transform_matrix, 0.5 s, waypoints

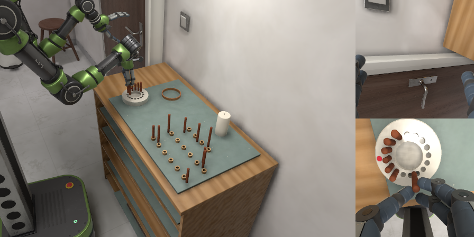R 536 67 989, 3 -5 -100, 13 -99 5, 2, tips 0 -9 146, 12 12 147, -12 8 146. L 576 327 1161, 91 19 -38, -37 -8 -93, 126, tips 0 75 145, 12 -74 147, -12 -74 147. Base. Camera 229 -1209 1825, 33 70 -63, 92 -37 6
right matrix: 0.991 0.131 0.030 0.536 0.132 -0.990 -0.046 0.067 0.023 0.050 -0.998 0.989; gripper: 0.002; thumb: 0.000 -0.009 0.146; index: 0.012 0.012 0.147; middle: -0.012 0.008 0.146
left matrix: 0.211 -0.367 0.906 0.576 -0.977 -0.084 0.194 0.327 0.005 -0.926 -0.376 1.161; gripper: 0.126; thumb: 0.000 0.075 0.145; index: 0.012 -0.074 0.147; middle: -0.012 -0.074 0.147
base: 0.000 0.000 0.000

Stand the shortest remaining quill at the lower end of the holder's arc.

right matrix: 0.984 0.173 0.032 0.528 0.174 -0.984 -0.039 0.089 0.025 0.044 -0.999 0.980; gripper: 0.000; thumb: 0.000 -0.006 0.145; index: 0.012 0.009 0.146; middle: -0.012 0.008 0.145
left matrix: 0.211 -0.367 0.906 0.576 -0.978 -0.084 0.193 0.328 0.006 -0.927 -0.376 1.161
